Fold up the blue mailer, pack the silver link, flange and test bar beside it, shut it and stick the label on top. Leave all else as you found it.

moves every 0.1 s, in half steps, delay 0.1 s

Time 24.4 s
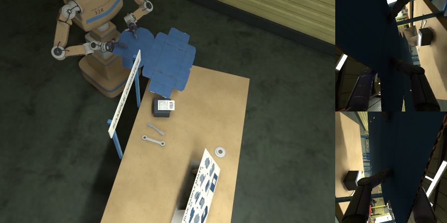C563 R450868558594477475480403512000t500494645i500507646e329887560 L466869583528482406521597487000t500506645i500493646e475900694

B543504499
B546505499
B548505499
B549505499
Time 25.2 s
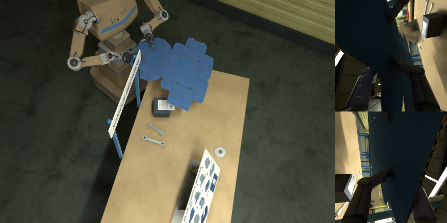C563 R479868537594477474480403512000t500494645i500507646e360887538 L495869562528482406520597487000t500506645i500493646e507900672

B548505499
B544504499
B542504499
B538504499
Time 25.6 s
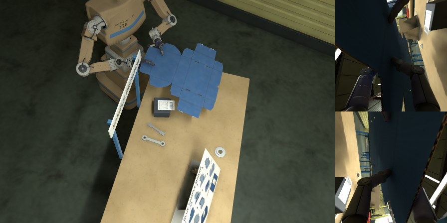C563 R497868524594477474480403512000t500494645i500507646e376887527 L513870549527482406520597487000t500506645i500493646e523900660

B535504499
B531503500
B526503500
B522502499
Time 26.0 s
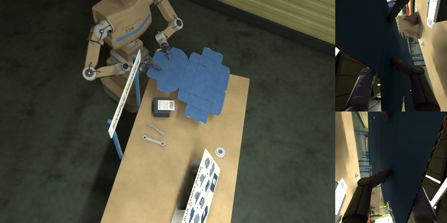C563 R508868516594477474480403513000t500494645i500507646e388887519 L525869541527482406520597487000t500506645i500493646e536900651

B516502499
B512501500
B506500500
hold
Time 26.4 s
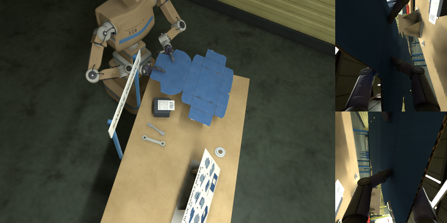C563 R514868512594477474480403513000t500494645i500507646e394887514 L530869537527482406520597487000t500506645i500493646e542900647

hold
hold
hold
R533508508500502500500 L535508507500502500500
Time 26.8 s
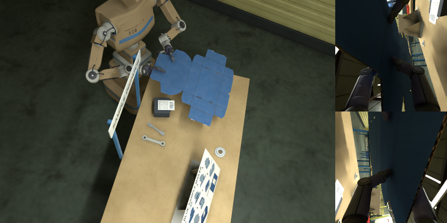C563 R513868512594477474480403513000t500494645i500507646e394887514 L530869537527482406520597487000t500506645i500493646e542900647

R564520514500504500500 L567520511500504500500
R581526518500506500500 L585528514501506502500
R577528516501506502500 L581526512501506502500
R570534514503506503500 L574530510503506503500
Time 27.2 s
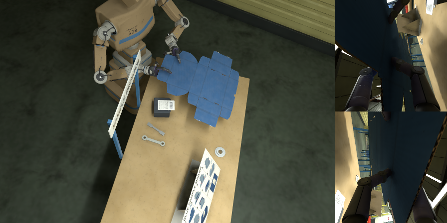C563 R526873514593478471481403513000t500494645i500507646e405894516 L543874538525483405519597487000t500506645i500493646e549899654

R566540512504506505500 L570536509504506505500
R560546512502506506500 L565544508504506505500e520488527
R555550509504506507500 L559548505505504506500e516490518
R551552507506506508500 L555550503505504506500
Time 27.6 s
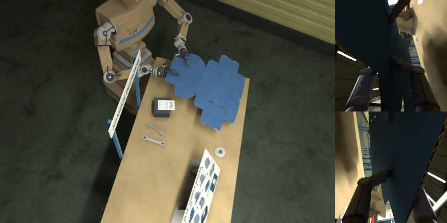C563 R540882516593482467485402512000t500494645i500507646e420900522 L557883539521486403515598489000t500506645i500493646e554897662

R549554505506506508500e552510527 L554550502506504508500
R542552506509504511500e542504522 L547550502509504511500
R531550505510502515500 L537548503512504514500
R517550504513502518500 L523548502517502517500
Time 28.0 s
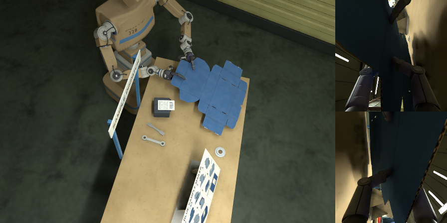C563 R550894516592490463492401506000t500494645i500507646e429903528 L568895540519493402508600494000t500506645i500494646e556896665

R508550501517502520500 L511544501518500519500
R504548499518502521500 L506542500520500520500
R503546500518500521500 L506542500521500522500
R503542500515500521500 L506540500522500520500
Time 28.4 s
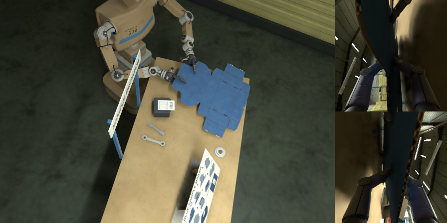C563 R552905517592508462506400495000t500493645i500506646e431903529 L571905539518508402494600507000t500507646i500494646e557895665

R500536500515500521500 L504534502521500519500
R500528500516500518500t500523487 L501530502521500519500t500475486
R499526498516500518500 L501528502522500520500
R499526498516500518500 L501526502522502520500
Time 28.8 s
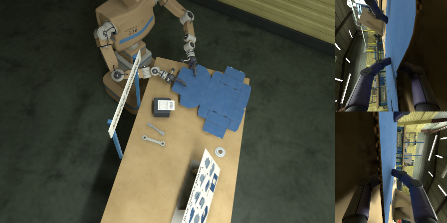C563 R553913516590524464520403484000t500493646i500505645e432903529 L572914539516525404479595522000t500508646i500495645e557893663

R498524501514500517500 L501524502520502517500
R497514500 L500514503513500512500t500474484i500539467e506480485
Rt500524486i500461467e506492495
R497498500501500502500
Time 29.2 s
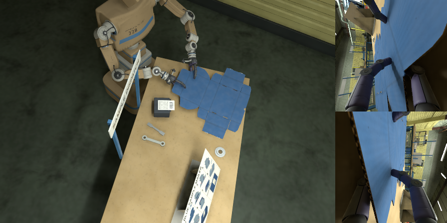C563 R553918516587535466528407477000t500492646i500505645e434902529 L572918539511537408470590532000t500509647i500496645e558890660

hold
L500496503
Lt500479489i500531478
Lt500493497i500512494
Lt500501500i500499500
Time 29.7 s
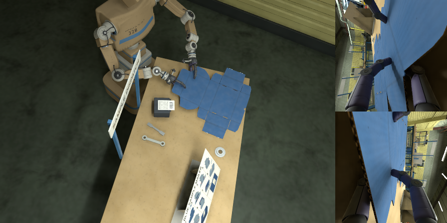C563 R553918516587536467529407476000t500492646i500505645e434901529 L572918539511537408470590532000t500509647i500495645e559889660

Lt500503500i500497500
L498496504t500504500i500495500
Lt500511498i500486500
L497496505t500511498i500487501
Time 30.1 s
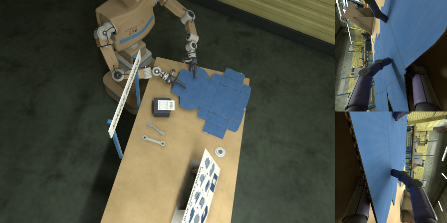C563 R553918516587536466529407476000t500492646i500505645e434901528 L572918539512537408469589533006t500514647i500492645e559889660

Rt500525485i500462468 L494496518t500508499
L493494535t500501500i500496501
L491492552t500498500
L492490565
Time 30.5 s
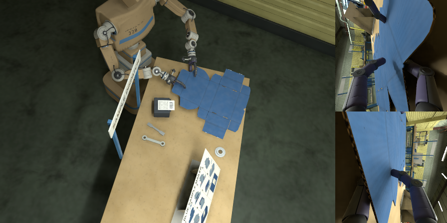C563 R553918516587536466529407476000t500492646i500505645e434901528 L571918544512537408469589532026t500522646i500480646e560890664

L490490574500502500500
L489488580500504497500
L494484576507516489500
L499480569513530481500
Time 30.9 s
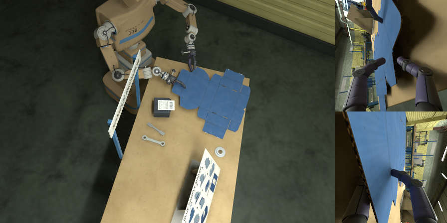C563 R553918516587536466529407476000t500492646i500505645e434901528 L570916560511538408471590534024t500521646i500480647e563890679

Rt500526485i500462470 L503472563521546469500
L505468559527554464500
L508466559533554462500
L506464560537554460500
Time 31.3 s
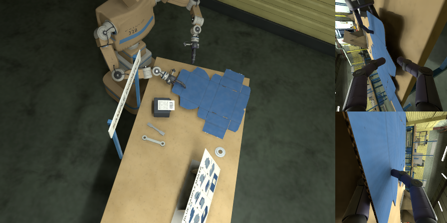C563 R553918516587536466529407476000t500492646i500505645e434901528 L570912571495549413500587549024t500521646i500480647e568878688

L505462561543550461500e517398465
L503460563549546461500
L504458567553540460500e502384443
L503456571557534462500e485372436
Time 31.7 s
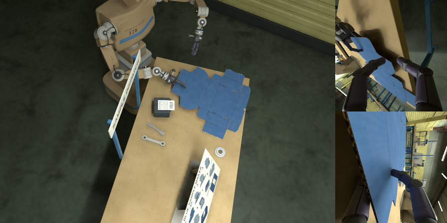C563 R553918516587536466529407476000t500492646i500505645e434901528 L572905587485578439547560565024t500521646i500480647e571859683

L502452577562522465500e470364431
L503452578564512470500e456370427
L503466553543504479500e464418449
L501480523
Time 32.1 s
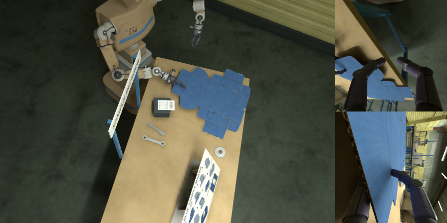C563 R553918516587536466529407476000t500492646i500505645e434901529 L573898601497596472565523572024t500521646i500480647e567834673

L500494506506500498500
hold
Rt500521489i500470480
Rt500507497i500489495
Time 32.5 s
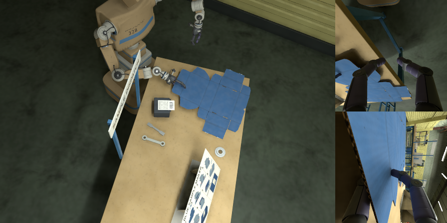C563 R553918516587536466529407476000t500492646i500505645e434901528 L574896604501598480566514573024t500521646i500480647e565829670

Rt500499500i500501500
Rt500497500i500503500
Rt500495500i500504500
Rt500483499i500518500
Rt500478498i500520501
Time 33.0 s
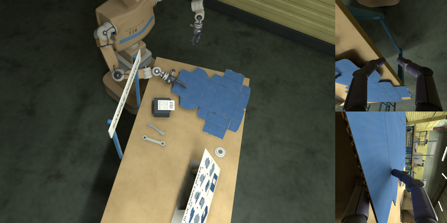C563 R553918516587536466529407476003t500488647i500508645e434901528 L573896604501598480566514573024t500521646i500480647e564829670

Rt500480498i500516501
Rt500487498
R498500501
Rt500496500
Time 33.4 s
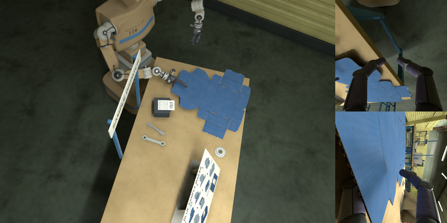C563 R553918516587535466528407476042t500468645i500526646e434901528 L573896604501598480566514573024t500521646i500480647e564829670

R497502503498500501500t500499500
Rt500500501
Rt500502501
Rt500503501
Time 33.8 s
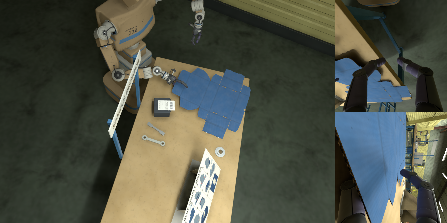C563 R553918516587536466529407476045t500465645i500527646e434901528 L573896604501598480566514573024t500521646i500480647e565829670

Rt500504501
hold
Rt500503500
hold
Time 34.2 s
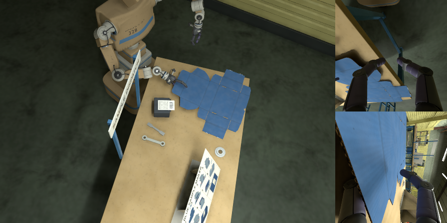C563 R553918516587536466529407476042t500469646i500527646e434901528 L573896604501598480566514573024t500521646i500480647e565829670

Rt500502500
Rt500502500
R500498500501500502500
R500498497503500503500
R499498498502500506500
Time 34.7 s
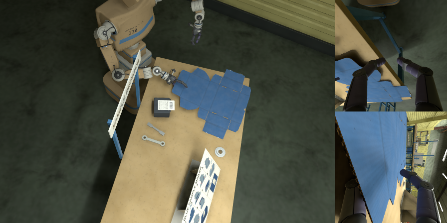C563 R553918516587537466530408476039t500472646i500527646e434901529 L573896604501598480566514573024t500521646i500480647e564829670

R497498500502500509500
R497498503502500509500
R494498502505500509500
R491498505505500512500
